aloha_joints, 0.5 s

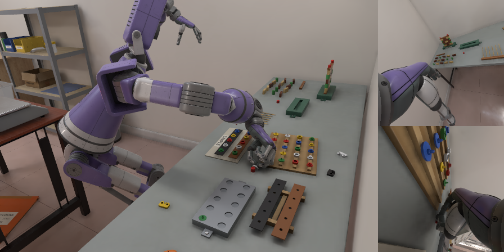R joints 133 51 -119 94 52 -111 72, 491 -441 12, -58 -52 -63, 67 -74 0, 0, tips 18 39 106, 20 52 108, 6 44 71, -10 40 63. L joints 52 101 31 118 103 -94 33, 391 349 309, 0 0 -100, -100 0 0, 96, tips 15 12 123, 21 -106 124, 4 -106 125, -13 -107 122. Torso joints 265. Camera 202 -1178 541, 9 90 -43, 99 -13 -6
[0.913, 1.755, 0.543, 2.057, 1.804, -1.641, 0.576, 1.00, 0.015, 0.012, 0.123, 0.021, -0.106, 0.124, 0.004, -0.106, 0.125, -0.013, -0.107, 0.122, 2.315, 0.895, -2.074, 1.641, 0.903, -1.935, 1.264, 0.00, 0.018, 0.039, 0.106, 0.020, 0.052, 0.108, 0.006, 0.044, 0.071, -0.010, 0.040, 0.063, 0.265]

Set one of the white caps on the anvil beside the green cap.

[0.913, 1.751, 0.542, 2.062, 1.801, -1.641, 0.579, 1.00, 0.015, 0.012, 0.123, 0.021, -0.106, 0.124, 0.004, -0.106, 0.125, -0.013, -0.107, 0.122, 2.447, 1.154, -2.058, 1.887, 0.825, -1.893, 1.144, 0.00, 0.018, 0.041, 0.105, 0.020, 0.050, 0.107, 0.006, 0.044, 0.069, -0.010, 0.041, 0.061, 0.266]
